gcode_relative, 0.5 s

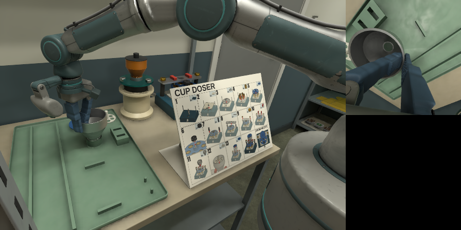R 589 503 103, 0 0 -100, -54 84 0, 4. Base. Camera -3 557 483, 70 -50 -50, -54 -84 8

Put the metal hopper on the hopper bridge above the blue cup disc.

G91 G1 X-0.4 Y0.8 Z39.0 A0.0 B0.0 C0.0 S0.2
